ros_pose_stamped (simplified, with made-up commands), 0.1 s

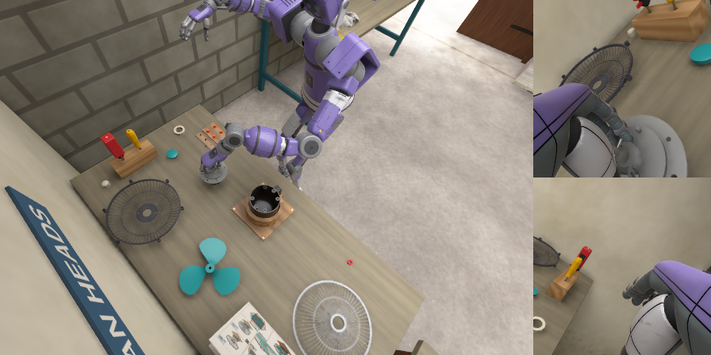R 432 -385 342, 37 10 -92, 89 24 38, 96, tips 15 -12 123, 21 106 124, 4 106 125, -13 107 122. L 609 143 104, -1 0 -100, -99 12 1, 26, tips 15 -25 124, 24 -66 125, 5 -66 125, -10 -40 60. Base. Camera 761 729 1040, -31 -40 -86, -87 49 8
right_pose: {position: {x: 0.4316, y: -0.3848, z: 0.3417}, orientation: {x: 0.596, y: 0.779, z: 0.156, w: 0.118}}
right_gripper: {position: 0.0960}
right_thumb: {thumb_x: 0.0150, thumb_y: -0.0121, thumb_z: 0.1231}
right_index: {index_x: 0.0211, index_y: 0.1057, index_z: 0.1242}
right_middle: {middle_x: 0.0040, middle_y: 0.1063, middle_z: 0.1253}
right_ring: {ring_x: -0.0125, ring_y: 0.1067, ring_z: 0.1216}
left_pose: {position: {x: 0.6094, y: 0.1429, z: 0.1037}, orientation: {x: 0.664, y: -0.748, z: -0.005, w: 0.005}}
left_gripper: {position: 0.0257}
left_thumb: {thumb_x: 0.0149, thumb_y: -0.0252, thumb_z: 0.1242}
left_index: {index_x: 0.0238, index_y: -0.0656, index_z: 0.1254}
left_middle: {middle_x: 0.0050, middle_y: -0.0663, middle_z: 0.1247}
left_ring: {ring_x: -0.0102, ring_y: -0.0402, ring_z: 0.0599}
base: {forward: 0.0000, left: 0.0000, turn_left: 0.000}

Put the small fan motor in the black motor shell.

right_pose: {position: {x: 0.4303, y: -0.3846, z: 0.3425}, orientation: {x: 0.596, y: 0.779, z: 0.156, w: 0.119}}
right_thumb: {thumb_x: 0.0149, thumb_y: -0.0120, thumb_z: 0.1231}
right_index: {index_x: 0.0211, index_y: 0.1056, index_z: 0.1242}
right_ring: {ring_x: -0.0126, ring_y: 0.1067, ring_z: 0.1216}
left_pose: {position: {x: 0.6096, y: 0.1429, z: 0.1277}, orientation: {x: 0.658, y: -0.753, z: -0.001, w: 0.000}}
left_gripper: {position: 0.0110}
left_thumb: {thumb_x: 0.0179, thumb_y: -0.0571, thumb_z: 0.1122}
left_index: {index_x: 0.0216, index_y: -0.0485, index_z: 0.1193}
left_middle: {middle_x: 0.0051, middle_y: -0.0513, middle_z: 0.1185}
left_ring: {ring_x: -0.0102, ring_y: -0.0412, ring_z: 0.0578}
base: {forward: -0.0001, left: 0.0000, turn_left: 0.000}
